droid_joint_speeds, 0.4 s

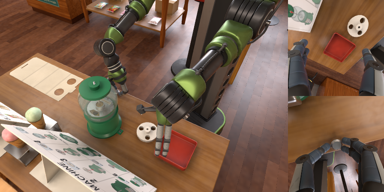R joints -7 18 50 32 -73 75, 526 -133 804, 2 -16 -99, 18 -97 16, 26, tips 0 -23 144, 12 22 145, -12 19 146. L joints 5 29 55 26 -112 41, 594 221 935, 6 0 -100, -73 -68 -4, 126, tips 0 75 145, 12 -74 147, -12 -74 147. Torso joints 806. Base. Camera 873 438 1502, -45 -49 -75, -74 67 0

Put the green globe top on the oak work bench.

[0.02, -0.38, 1.06, 0.03, -0.37, -0.05, 0.64, 0.000, -0.013, 0.001, 0.000, 0.013, 0.003, 0.000, 0.016, 0.002, 0.00, 0.00, 0.00, 0.00, 0.00, 0.00, 0.00, 0.000, 0.000, 0.000, 0.000, 0.000, 0.000, 0.000, 0.000, 0.000, 0.000, 0.000, 0.000, 0.000]
